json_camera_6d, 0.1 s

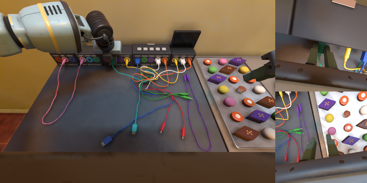R 346 -43 328, -1 25 97, 100 0 1, 27. L -126 -156 566, 0 26 96, 100 1 0, 17. Base. Head 0 55. Camera 429, 0 -57 -82
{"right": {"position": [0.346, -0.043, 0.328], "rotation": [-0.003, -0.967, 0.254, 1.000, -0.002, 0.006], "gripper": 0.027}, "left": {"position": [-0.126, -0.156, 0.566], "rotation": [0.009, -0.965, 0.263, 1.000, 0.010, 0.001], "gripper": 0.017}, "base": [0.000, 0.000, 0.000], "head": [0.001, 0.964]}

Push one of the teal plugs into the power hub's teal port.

{"right": {"position": [0.347, -0.045, 0.331], "rotation": [-0.003, -0.967, 0.257, 1.000, -0.001, 0.006], "gripper": 0.027}, "left": {"position": [-0.126, -0.164, 0.572], "rotation": [0.002, -0.973, 0.230, 1.000, 0.002, 0.001], "gripper": 0.000}, "base": [0.000, 0.000, 0.000], "head": [0.001, 0.963]}
